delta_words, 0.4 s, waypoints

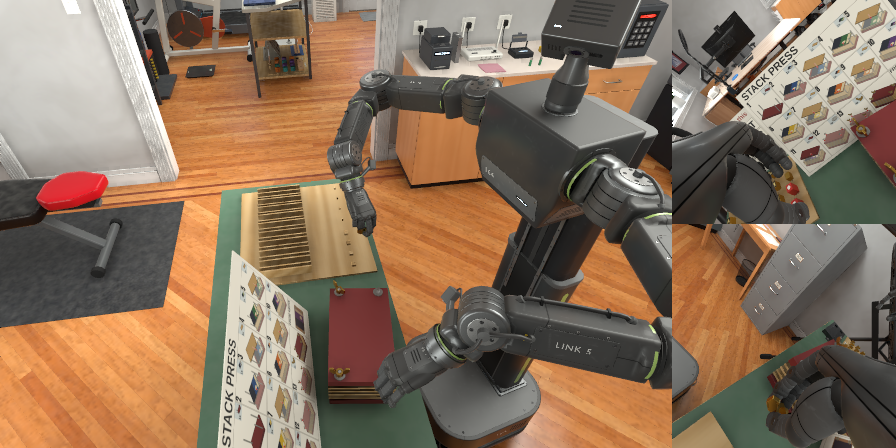R 64 748 794, 0 100 1, 43 1 -90, 6, tips 12 29 104, 20 44 104, 5 51 105, -8 36 47, -18 35 43. L 96 655 322, 0 100 0, 98 0 19, 34, tips 12 -16 104, 17 -62 106, 4 -62 105, -11 -63 102, -23 -65 92. Base. Camera 922, -1 68 74, 100 2 0

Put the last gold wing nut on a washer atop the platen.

R right 22 down 6 near 128 tipnear 1 ccw 12 close 6t501508498i499497499m500495498r500500500l501499501 L near 1 tipaway 0 open 1t500500500i500500500m500499500r500500500l500500500 B500501500
